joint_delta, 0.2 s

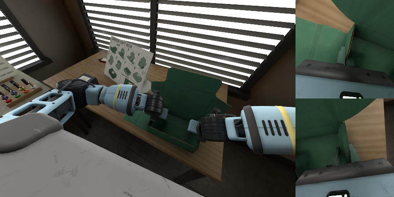R joints 125 23 -127 116 55 -61 109, 479 -108 42, 43 -1 -90, -3 -100 0, 28. L joints 91 31 -90 108 45 -82 83, 504 106 20, 39 1 -92, 3 -100 0, 2. Torso joints 430. Base. Head 22 48. Camera 173 29 538, 62 25 -74, 37 -93 0

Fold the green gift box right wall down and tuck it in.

R487510506500487498492489 L500499500497503504495498 T499 B500500500
